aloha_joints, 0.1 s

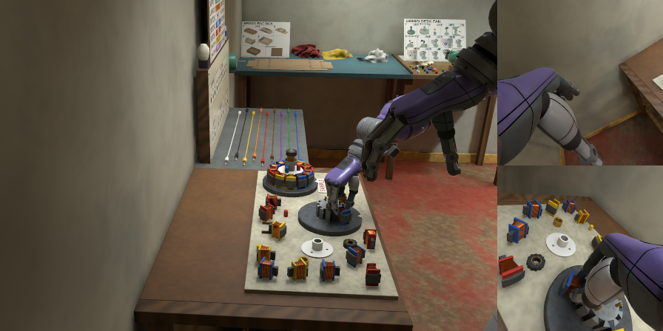R joints 16 63 -30 104 66 -38 -1, 396 -279 68, -3 13 -99, 90 43 3, 5, tips 15 33 124, 16 61 125, 7 44 63, -10 42 56. L joints 88 65 -50 124 71 -96 51, 420 242 415, 0 0 -100, -100 0 0, 96, tips 15 12 123, 21 -106 124, 4 -106 125, -13 -107 122. Torso joints 531. Base. Camera 645 870 684, 0 -92 -39, -100 0 1
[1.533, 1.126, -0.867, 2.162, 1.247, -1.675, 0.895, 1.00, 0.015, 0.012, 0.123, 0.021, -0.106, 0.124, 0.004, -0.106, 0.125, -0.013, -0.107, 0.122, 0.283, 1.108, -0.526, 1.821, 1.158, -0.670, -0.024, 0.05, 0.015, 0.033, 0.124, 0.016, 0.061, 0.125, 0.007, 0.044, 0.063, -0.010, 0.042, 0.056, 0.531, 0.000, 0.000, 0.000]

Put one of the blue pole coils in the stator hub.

[1.533, 1.126, -0.867, 2.163, 1.247, -1.674, 0.895, 1.00, 0.015, 0.012, 0.123, 0.021, -0.106, 0.124, 0.004, -0.106, 0.125, -0.013, -0.107, 0.122, 0.281, 1.103, -0.528, 1.815, 1.155, -0.665, -0.030, 0.00, 0.017, 0.048, 0.120, 0.018, 0.047, 0.120, 0.007, 0.044, 0.063, -0.010, 0.042, 0.057, 0.531, 0.000, 0.000, 0.000]
